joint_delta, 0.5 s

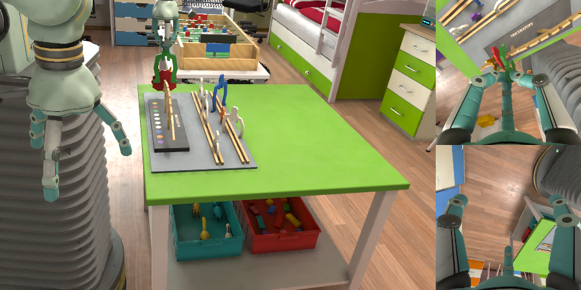R joints -2 128 -9 117 -80 77 85, 335 -455 318, 0 0 -100, 0 100 0, 142, tips 0 -82 147, 71 41 147, -71 41 147. L joints 122 69 -115 127 -112 105 -54, 369 336 266, 2 0 -100, 24 -97 0, 1, tips 0 9 145, 5 -6 144, -5 -7 143. Torso joints 292. Base. Camera 538 -944 650, 2 86 -51, 100 2 9

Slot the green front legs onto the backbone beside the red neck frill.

L377505458517424360590535t500471479i469521469m530520470 B500500500
